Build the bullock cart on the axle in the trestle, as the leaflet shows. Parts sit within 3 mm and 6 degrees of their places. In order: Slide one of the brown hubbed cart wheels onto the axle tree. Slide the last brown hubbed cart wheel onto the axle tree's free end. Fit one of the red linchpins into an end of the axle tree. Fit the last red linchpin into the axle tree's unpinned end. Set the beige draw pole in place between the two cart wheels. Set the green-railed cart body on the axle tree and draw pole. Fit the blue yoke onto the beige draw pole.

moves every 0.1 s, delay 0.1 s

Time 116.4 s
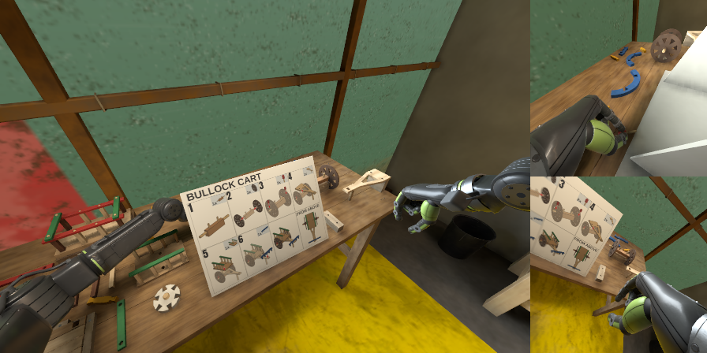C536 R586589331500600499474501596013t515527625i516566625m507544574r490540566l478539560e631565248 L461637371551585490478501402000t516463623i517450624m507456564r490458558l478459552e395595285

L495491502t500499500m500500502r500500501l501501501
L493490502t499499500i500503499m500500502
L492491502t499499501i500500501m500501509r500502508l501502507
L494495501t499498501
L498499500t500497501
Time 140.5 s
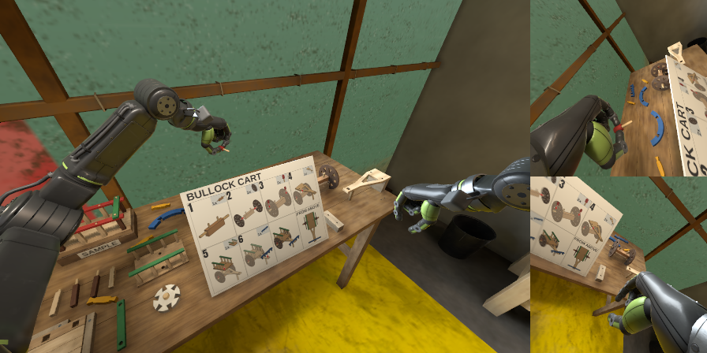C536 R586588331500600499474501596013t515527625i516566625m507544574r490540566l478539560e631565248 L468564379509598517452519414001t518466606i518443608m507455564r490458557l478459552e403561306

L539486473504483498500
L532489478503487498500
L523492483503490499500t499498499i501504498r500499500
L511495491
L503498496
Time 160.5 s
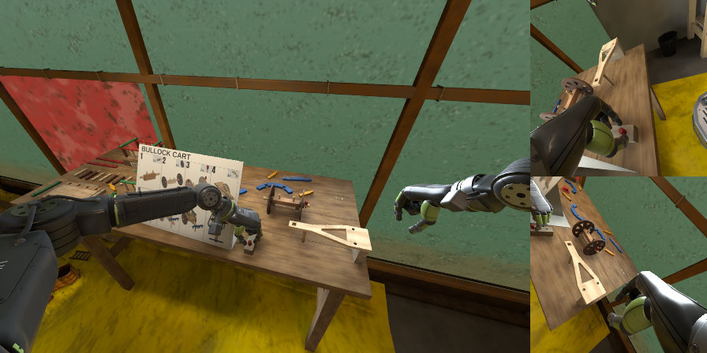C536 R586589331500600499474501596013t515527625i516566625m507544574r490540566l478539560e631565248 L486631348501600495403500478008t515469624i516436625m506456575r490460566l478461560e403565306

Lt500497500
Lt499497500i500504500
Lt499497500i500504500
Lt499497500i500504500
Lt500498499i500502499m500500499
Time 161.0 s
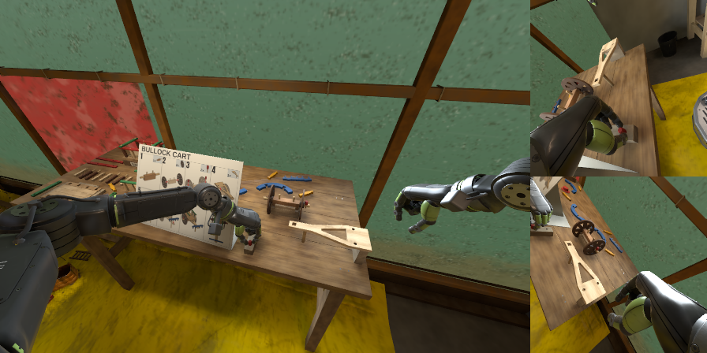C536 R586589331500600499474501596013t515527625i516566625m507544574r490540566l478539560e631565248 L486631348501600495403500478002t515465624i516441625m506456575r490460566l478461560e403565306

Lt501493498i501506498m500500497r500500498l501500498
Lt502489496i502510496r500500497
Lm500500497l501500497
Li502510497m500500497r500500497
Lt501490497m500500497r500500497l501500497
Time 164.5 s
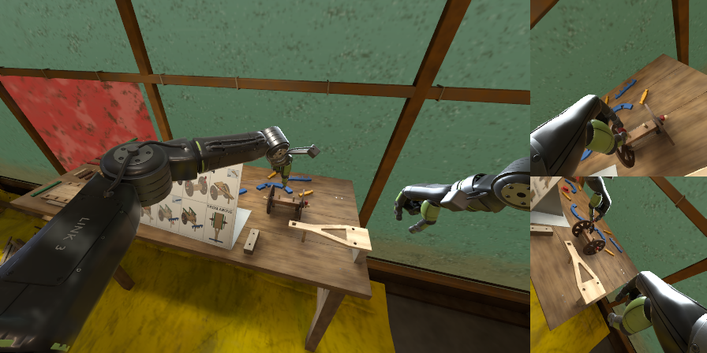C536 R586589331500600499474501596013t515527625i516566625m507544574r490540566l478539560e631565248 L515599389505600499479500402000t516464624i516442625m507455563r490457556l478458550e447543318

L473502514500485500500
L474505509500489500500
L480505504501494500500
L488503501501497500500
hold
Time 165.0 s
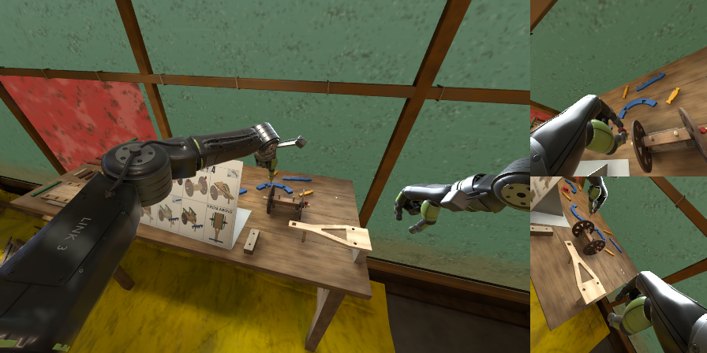C536 R586589331500600499474501596013t515527625i516566625m507544574r490540566l478539560e631565248 L502599397505600501503501400000t516464624i516442625m507455563r490457556l478458550e446544318

hold
hold
hold
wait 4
L499499498
L499499498
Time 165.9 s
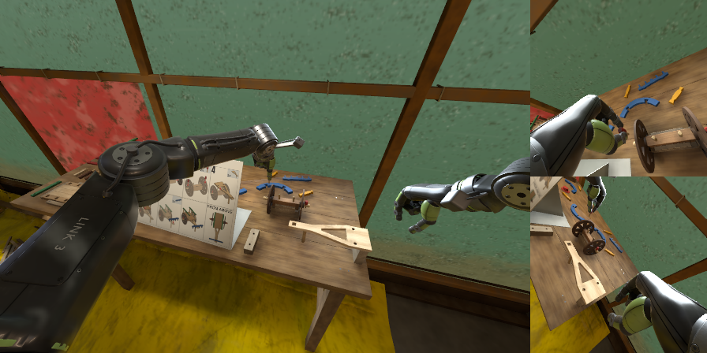C536 R586589331500600499474501596013t515527625i516566625m507544574r490540566l478539560e631565248 L501599397505600501504501400000t516464624i516442625m507455563r490457556l478458550e445544318

hold
hold
L498506499
L497512499
L495515499
L495515499499500501500
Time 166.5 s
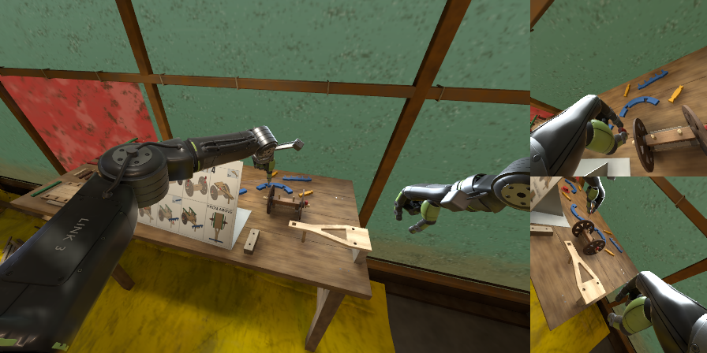C536 R586589331500600499474501596013t515527625i516566625m507544574r490540566l478539560e631565248 L501601397505600501504501400000t516464624i516442625m507455563r490457556l478458550e444545318

L496514498
L498513497
L498513497e499503500
L499513497e500503500
L500512496e499504500
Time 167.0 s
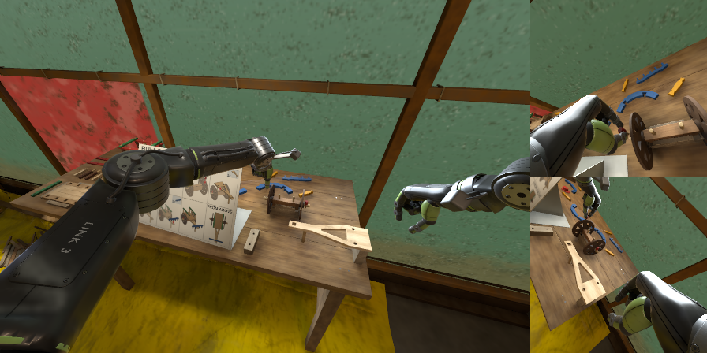C536 R586588331500600499474501596013t515527625i516566625m507544574r490540566l478539560e631565248 L499609396504600500504500400000t516464624i516442625m507455563r490457556l478458550e444548318

L499511496e500504501
L499506498
hold
hold
hold
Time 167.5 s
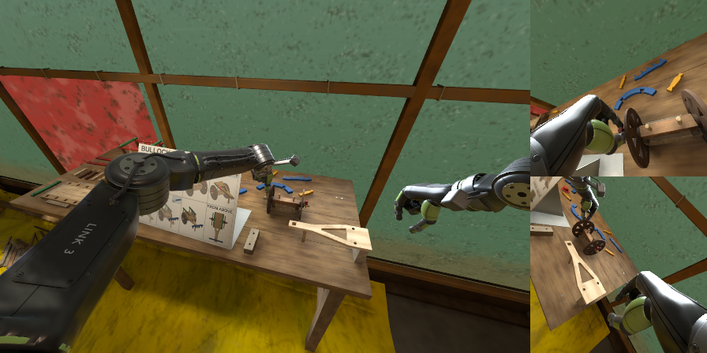C536 R586588331500600499474501596013t515527625i516566625m507544574r490540566l478539560e631565248 L499613395504600500504500400000t516464624i516442625m507455563r490457556l478458550e444549318

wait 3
L499501499
L499504499501500500500
L499506500
L499506500
L499505499
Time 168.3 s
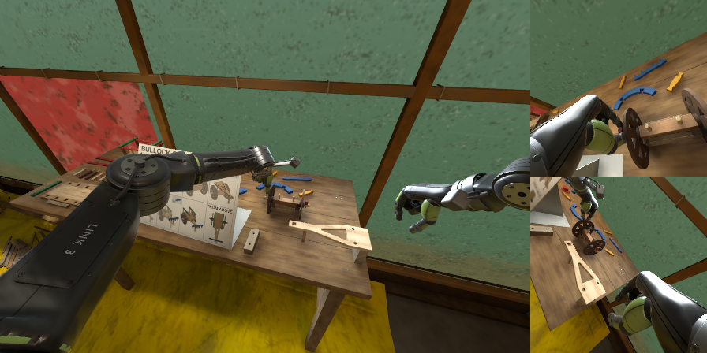C536 R586588331500600499474501596013t515527625i516566625m507544574r490540566l478539560e631565248 L499615395504600501504501400000t516464624i516442625m507455563r490457556l478458550e444550319

L499505499
L499506499
L499506499
L499505499
L499505499
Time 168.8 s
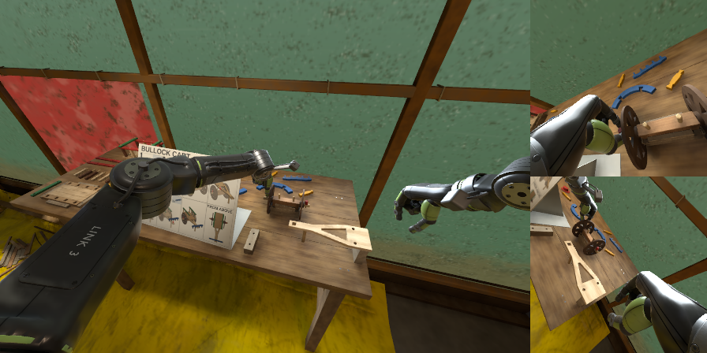C536 R586588331500600499474501596013t515527625i516566625m507544574r490540566l478539560e631565248 L499618395504600501504501400000t516464624i516442625m507455563r490457556l478458550e444552319

L500506499
L500506499
L499505499
hold
hold
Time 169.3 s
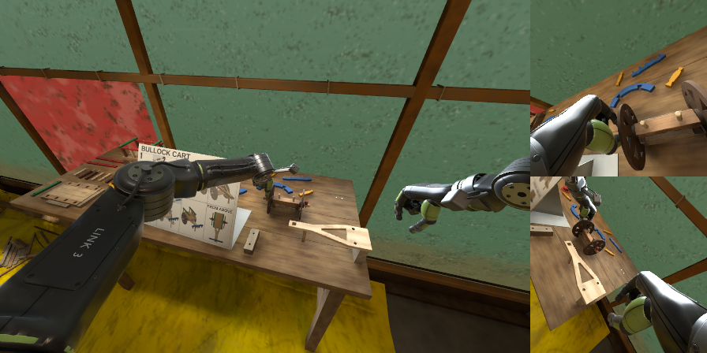C536 R586588331500600499474501596013t515527625i516566625m507544574r490540566l478539560e631565248 L499621395504600501504501400000t516464624i516442625m507455563r490457556l478458550e445554319

hold
hold
hold
Lt500495499i500505499
Lt500499500i500501500
Lt500502500i500498500
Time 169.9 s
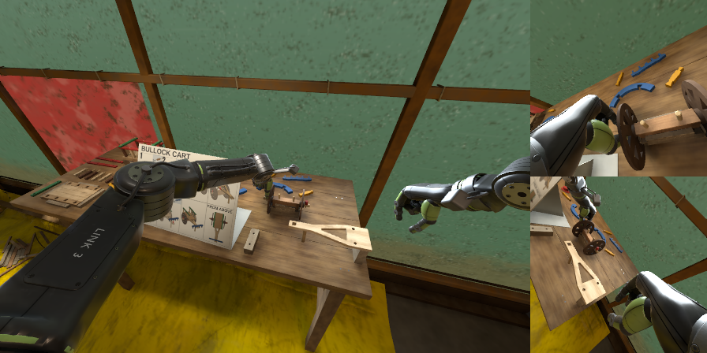C536 R586588331500600499474501596013t515527625i516566625m507544574r490540566l478539560e631565248 L499621395504600501504501400001t516464624i516442625m507455563r490457556l478458550e445554319

Lt500504500i500496500
hold
Li500498500
hold
Lt501501500
hold
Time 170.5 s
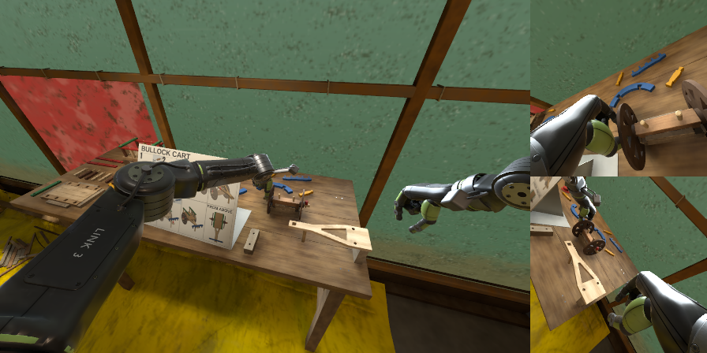C536 R586588331500600499474501596013t515527625i516566625m507544574r490540566l478539560e631565248 L499621395504600501504501400007t515468624i516438625m507455563r490457556l478458550e445554319

hold
R503500499500504500500 L499494499t501501500
R506500499500508500500 L498487499
R508501499500510500500 L498481500
R509501499500510500500 L500477501
R509501499500511500500 L502473502m500500501
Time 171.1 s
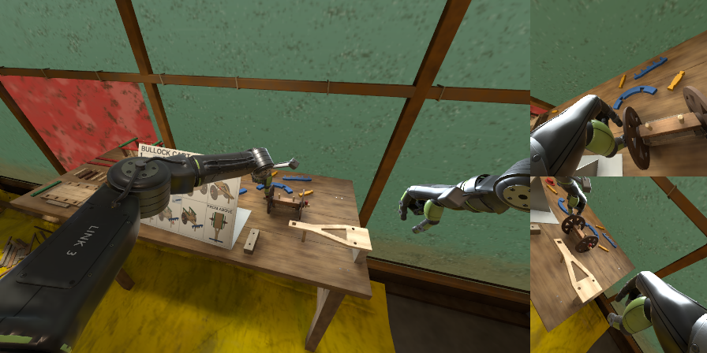C536 R589589331500600499485501599013t515527625i516566625m507544574r490540566l478539560e631564247 L499615396504600501504501400008t516469624i516438625m507455563r490457556l478458550e443551319

R510501499500511500500 L505470501t499501500i499499500m500500502r500501502l500501501e504484498
R510501498500511500500 L513466497m500501507r500502506l501502505e510481498
R509501498500511500500 L521464491i499499500m500501504r500502504l501503505e512480496
R509501499500511499500 L523467479500501500500i500499500m500501507r500502506l501501506e507480497
R509501499500511499500 L518473466500502500500m499500505r500501505e494477496
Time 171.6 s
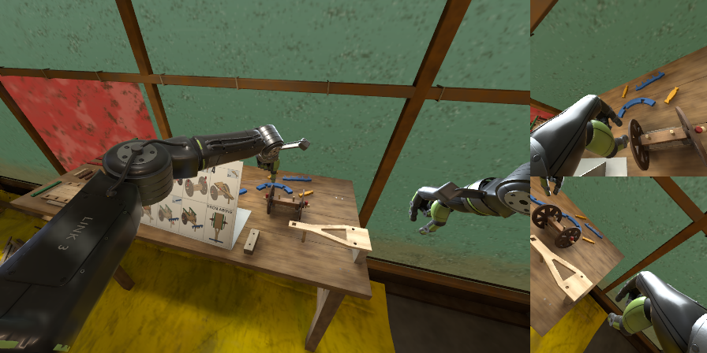C536 R594589331499600499506501600013t515527625i516566625m507544574r490540566l478539560e632563245 L506597394504600501504501400008t515470624i515436625m507456568r490459561l479461555e447543318

R509501499501511500500 L504482455501504500500m499500505l500500503e476476495
R509501499501511500500 L492492448500505500500r500500502e466479494
R508501499500511500500 L485496446500505500500m500500502r500500501l500500501
R508500499500511500500 L483496446500505501500t500501500r500500501
R509501499500511499500 L477497449499506501500
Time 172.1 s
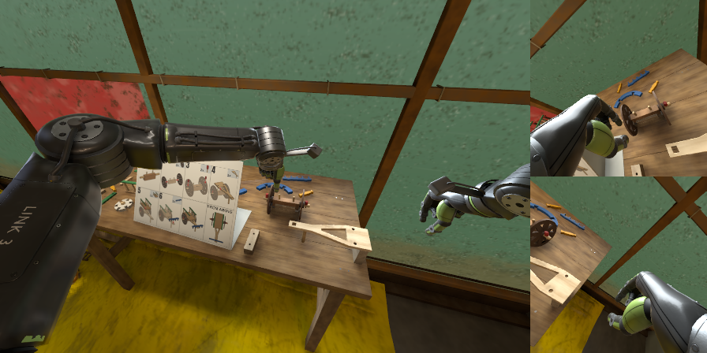C536 R600590331499600500527500596013t515527625i516566625m507544574r490540566l478539560e632563244 L506590368504600502496503400009t515470624i515436625m506457574r490460565l478461559e435531315

R510501499500511499500 L469498453499508501500e457490485
R509500499500511500500 L460499461499509501500e452493481
R509500499500511500500 L453499469499509501500e447500477
R509501499500511500500 L447500479499509501500e444506472
R509502500500510500500 L444502486499509501500e444510467
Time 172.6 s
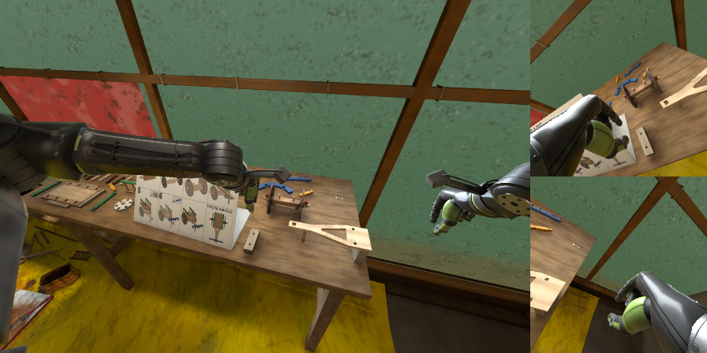C536 R605590331499600500546500589013t515527625i516566625m507544574r490540566l478539560e632564245 L487589347502600502481502402010t515471624i515436625m506457574r490460566l478461559e411528306

R509501500500510500500 L444502490500509501500e446513462
R509501499500511499500 L444501492500510501500e452516459
R509501499500511499500 L444501492499509502500
R510501499500511500500 L446501493499509502500
R509501499500510500500 L455502494500508501500
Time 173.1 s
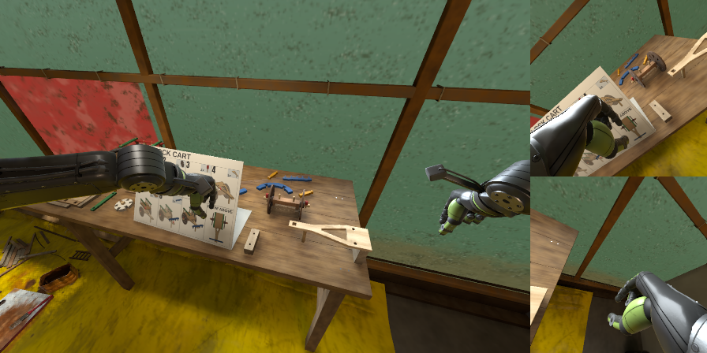C536 R611591331500600500563500578013t515527625i516566625m507544574r490540566l478539560e632565247 L457590342500600501465501406010t515471624i515436625m506457574r490460566l478461559e383535285

R507501499500508500500 L468501496500505501500
R504501500500505500500 L483500497500503501500
L495500499
hold
hold
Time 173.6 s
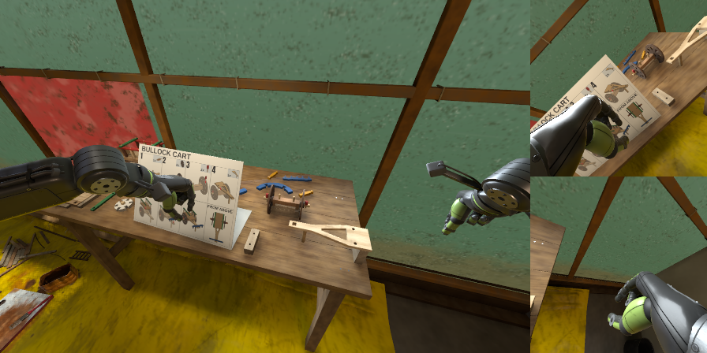C536 R613591331499600500571500571013t515527625i516566625m507544574r490540566l478539560e631565249 L446590340500600501458501409010t515471624i515436625m506457574r490460566l478461559e374542272

R500500499
hold
hold
L500501500
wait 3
B500502500
B501507499
B503515497
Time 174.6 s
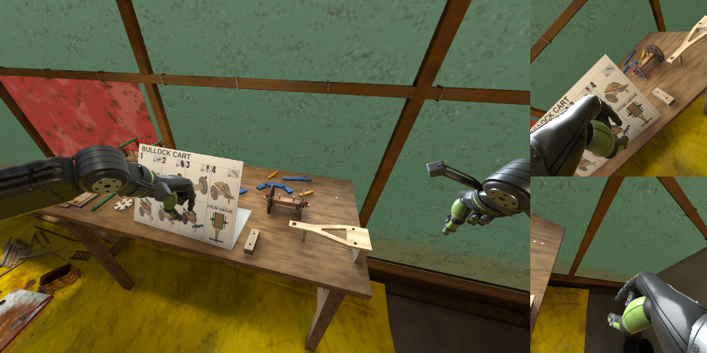C536 R613591331500600500571500571013t515527625i516566625m507544574r490540566l478539560e631565249 L445590341500600501458501409010t515471624i515436625m506457574r490460566l478461559e374542273

B505523495
B506530493
B507537492
B508544491
B509549490
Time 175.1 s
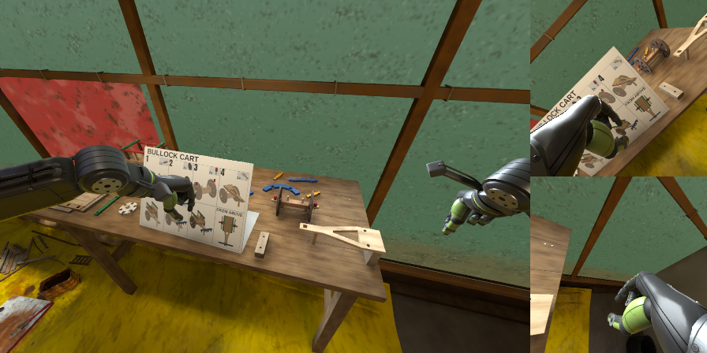C536 R613591331499600500571500571013t515527625i516566625m507544574r490540566l478539560e631565249 L445590341499600501458501409010t515471624i515436625m506457574r490460566l478461559e374542273

B511554489
B512558488
B512562487
B512564487
B513566487
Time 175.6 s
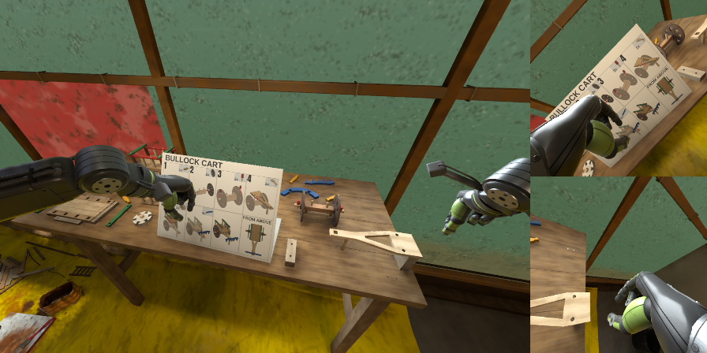C536 R613591331499600500571500571013t515527625i516566625m507544574r490540566l478539560e631565248 L446590341500600501458501409010t515471624i515436625m506457574r490460566l478461559e374542272

B513566487
B513566486
B513565486
B513562487
B512559488
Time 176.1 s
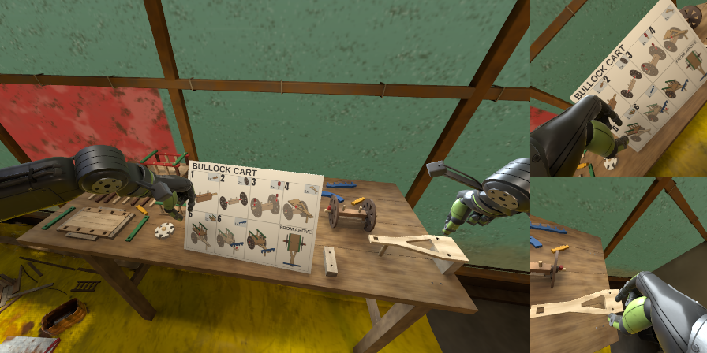C536 R613591331500600500571500571013t515527625i516566625m507544574r490540566l478539560e631565249 L446590341500600501458501409010t515471624i515436625m506457574r490460566l478461559e374542272

B511556488
B510551489
B509545491
B507539492
B506533493
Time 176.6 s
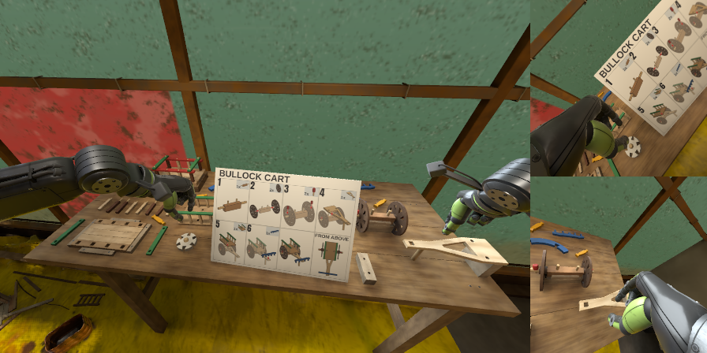C536 R614591331500600500571500571013t515527625i516566625m507544574r490540566l478539560e632565248 L446590341500600501458501409010t515471624i515436625m506457574r490460566l478461559e375542272

B505526495
B504518497
B502510498
hold
hold
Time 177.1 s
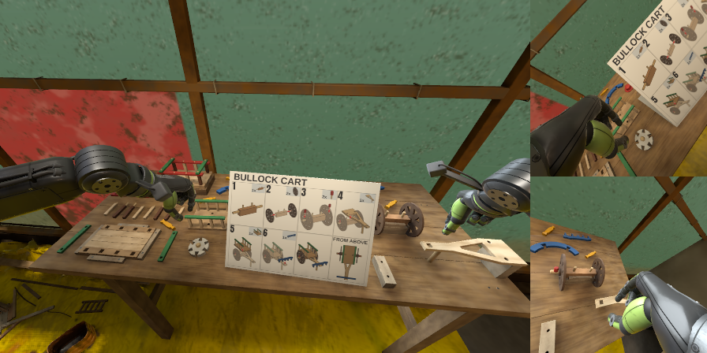C536 R614591331500600500571500571013t515527625i516566625m507544574r490540566l478539560e632565248 L446590341500600501458501409010t515471624i515436625m506457574r490460566l478461559e375542272

hold
hold
hold
Ri499501501m500500501
Rt499493501i500510502m499501506
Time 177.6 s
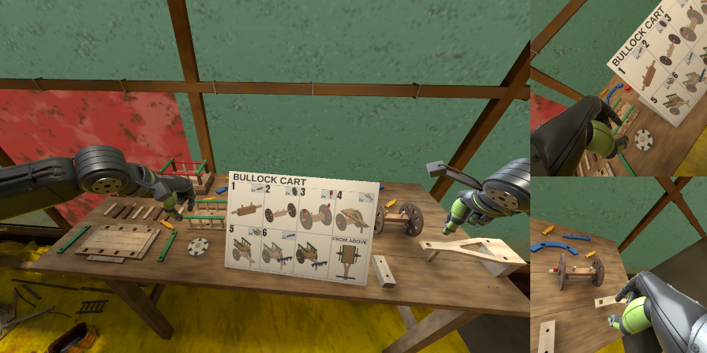C536 R613591331500600500571500571013t515527625i516566625m507544574r490540566l478539560e631565249 L446590341500600501458501409010t515471624i515436625m506457574r490460566l478461559e374542272

Rt499480502i502519502m498508528
Rt500469500i505529500m497534546
Rt501469497i506528497m499556541
Rt501479497i506518498m501547522
Ri504510498m503528504
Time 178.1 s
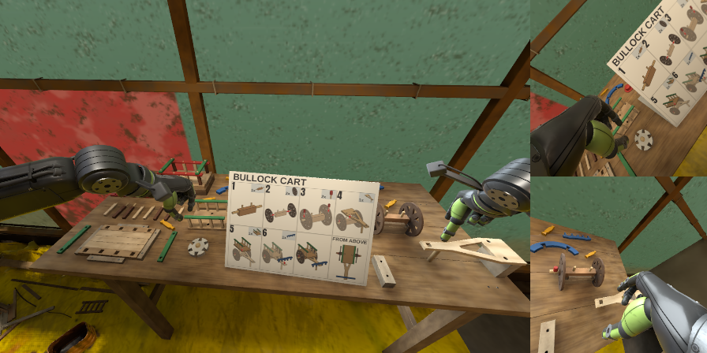C536 R613591331500600500571500571072t515498625i519596627m503574621r490540566l478539560e631565249 L446590341500600501458501409010t515471624i515436625m506457574r490460566l478461559e374542272

Rm502514500
Rm501508500
hold
hold
hold
R511502500500505500500t500508501i500494501m500495499
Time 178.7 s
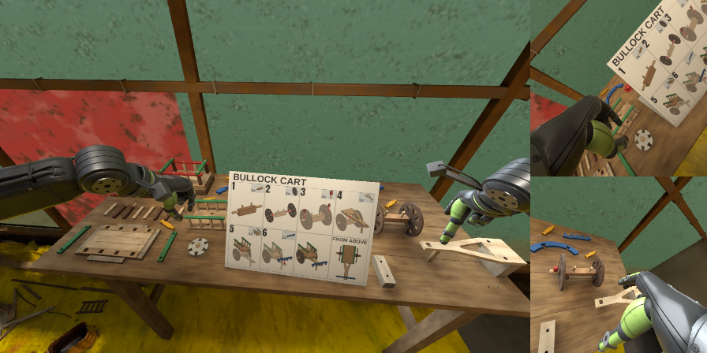C536 R613591331500600500571500571096t515488623i523606624m506606626r490540566l478539560e631565249 L446590341500600501458501409010t515471624i515436625m506457574r490460566l478461559e374542272

R524505501500510500500t500509501i500492501m500495500
R535509501500515500500i500493501m500495500
R541513501500518500500t499503500i500496500m500494500
R544516501500519500500t499503500i500499500m500499500
R544516502500519499500t499500500i500499500m500497500
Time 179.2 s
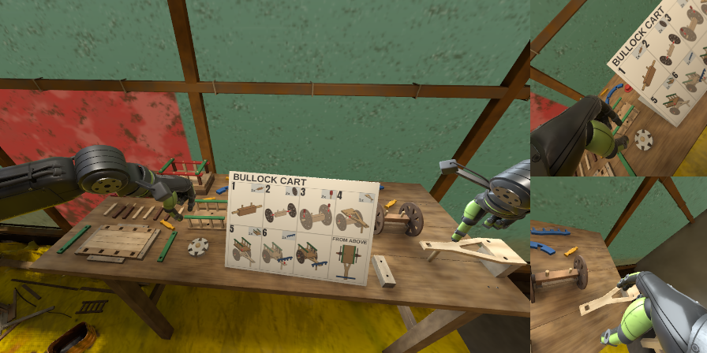C536 R627595332499600500584501555086t515497624i523597625m506600625r490540566l478539560e631566248 L446590341500600501458501409010t515471624i515436625m506457574r490460566l478461559e374542272

R544516502500520499500
R543517501500520499500t500499500
R542518501500519499500
R543518502500519499500
R542519502500519499500
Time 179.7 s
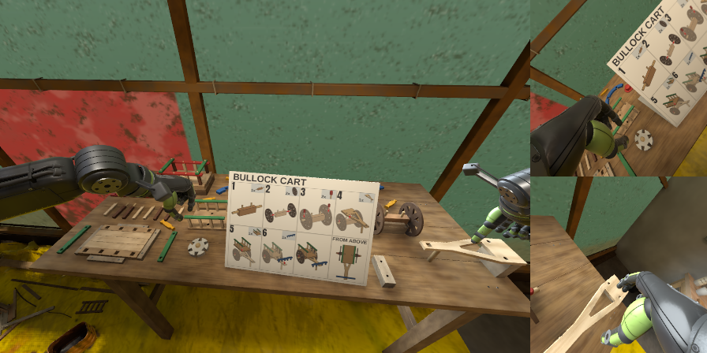C536 R651604333499600500598501521084t515497624i523596625m506597625r490540566l478539560e630569252 L446590341500600501458501409010t515471624i515436625m506457574r490460566l478461559e374542272

R540519502500518499500
R532517501501514499500
R522514500501509499500e496499513
R511508500500504499500e497500507
Re499500503
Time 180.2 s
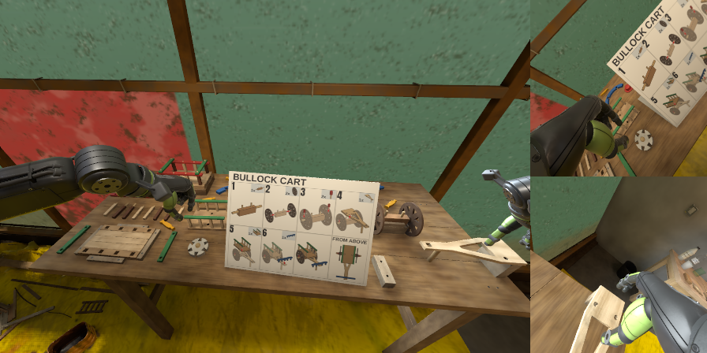C536 R670614334499600500600501493084t515497624i523596625m506597625r490540566l478539560e625572261 L446590341500600501458501409010t515471624i515436625m506457574r490460566l478461559e374542272

hold
hold
hold
hold
hold
R500509501501501500500
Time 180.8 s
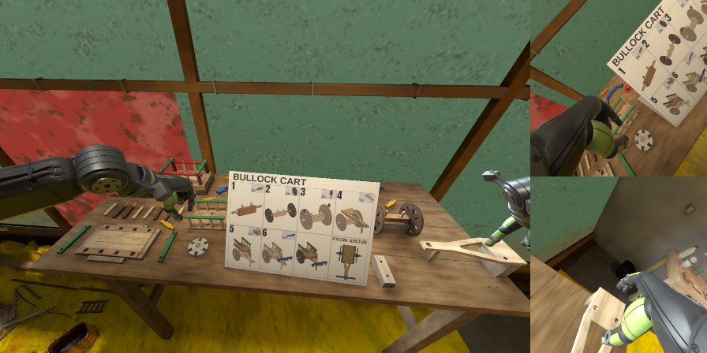C536 R671614334500600500600500492084t515497624i523596625m506597625r490540566l478539560e625572262 L446590341500600501458501409010t515471624i515436625m506457574r490460566l478461559e374542272

R500517502
R499518502
R499514500
R499508499
hold
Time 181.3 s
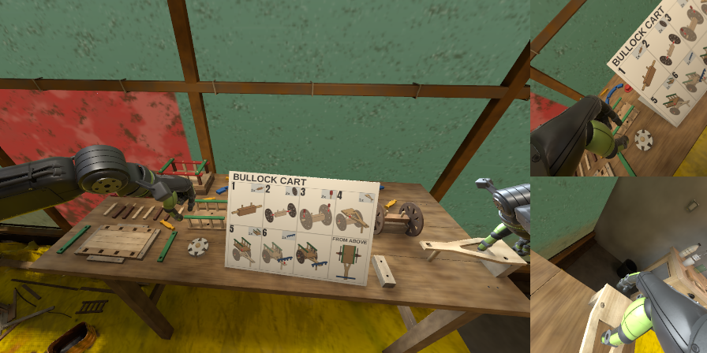C536 R671621335500600500600500491084t515497624i523596625m506597625r490540566l478539560e624575263 L446590341500600501458501409010t515471624i515436625m506457574r490460566l478461559e374542272

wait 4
R501499499
hold
hold
hold
Rt500506500i500495500m500495500
hold
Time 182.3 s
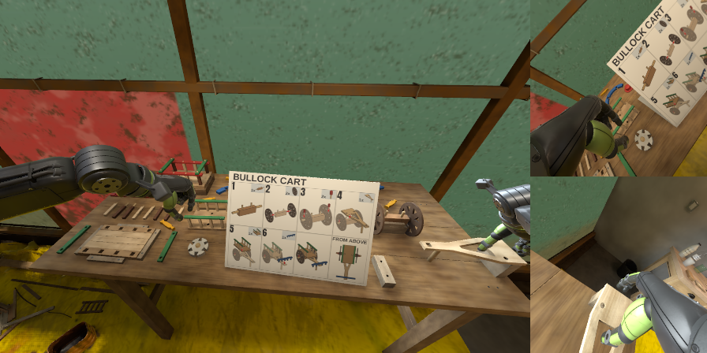C536 R671621335500600500600500491084t515497624i523596625m506597625r490540566l478539560e624575263 L446590341500600501458501409010t515471624i515436625m506457574r490460566l478461559e374542272

Rt500506500i500495500m500495500
Rt500506500i501495500m500495500
Rt500506500i501495500m500495500
Rt500506500i500495500m500495500
Rt500505500i500495500m500495500
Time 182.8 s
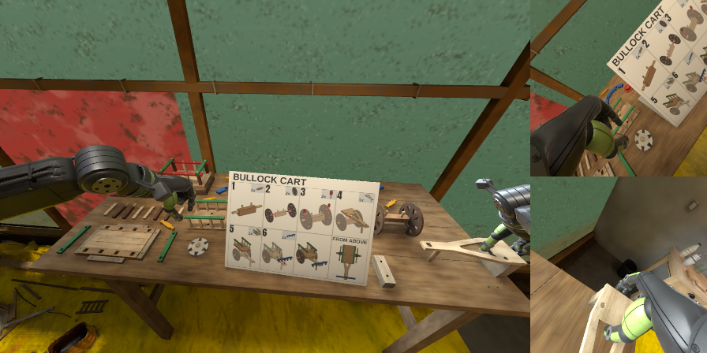C536 R671621335500600500600500491066t515507624i524588625m506588625r490540566l478539560e624575263 L446590341500600501458501409010t515471624i515436625m506457574r490460566l478461559e374542272

Rt500501500i499500500m500499500
Rt501509500i500496500m500496500r500500499l501500499
Rt501519499i499492500m500493499r500500497l501500497
Rt501525497i499488499m500489498
Rr500500497l501500497
Rt501524497i499487499m500487498r500500497l501500497
hold
Rr500500497l500500498
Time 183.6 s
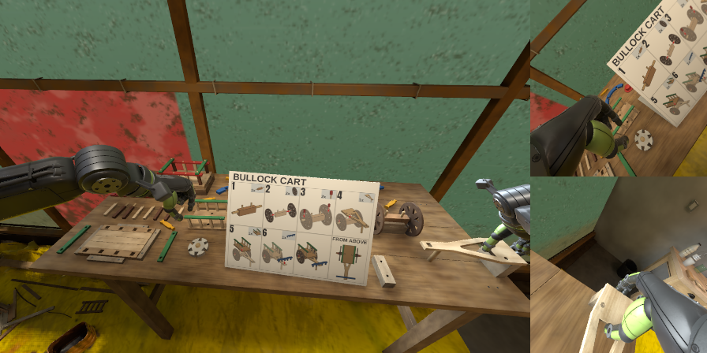C536 R671621335500600500600500491061t515510624i524586625m506586625r490540562l479539556e624575263 L446590341500600501458501409010t515471624i515436625m506457574r490460566l478461559e374542272

Rl500500498
Rr500501497l500500498
R499496500
R499490500l500501499
R498483500500496499500
R495477502500490500500r499501499l500501499
